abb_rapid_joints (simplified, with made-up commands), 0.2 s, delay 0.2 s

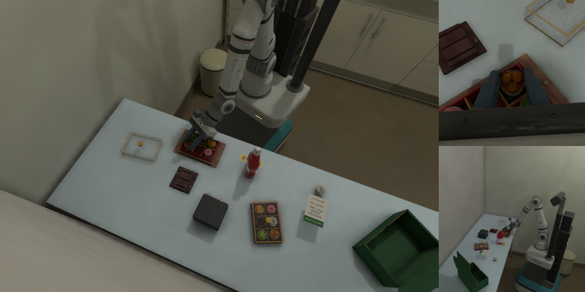R joints -8 15 142 -148 31 -16, 548 7 738, 77 -17 -62, -21 -98 1, 32. Torso joints 256. Base. Camera 841 390 1618, -37 -28 -88, -65 76 3
MoveAbsJ [-8.1,15.1,141.9,-147.6,31.1,-15.9], v10, fine, tool0;
g_MoveTo 32.4;
Set_torso [256.3];
Set_base [0.0,0.0,0.0];

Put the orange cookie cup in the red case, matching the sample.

g_MoveTo 47.4;
